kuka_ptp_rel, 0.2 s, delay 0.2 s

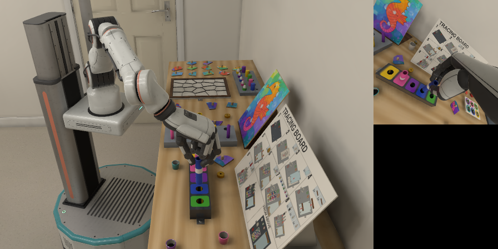R joints 50 40 61 17 79 -101, 628 -447 156, 4 1 -100, 96 29 5, 11, tips 22 49 176, 34 81 178, 9 82 178, -15 61 79, -31 59 72. Torso joints 435. Base. Camera 833 -1225 766, -25 82 -52, 96 28 -2

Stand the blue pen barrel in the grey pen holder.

PTP_REL {A1 0.01, A2 0.21, A3 -0.17, A4 0.02, A5 -0.02, A6 -0.02}
GRIP(0.0)
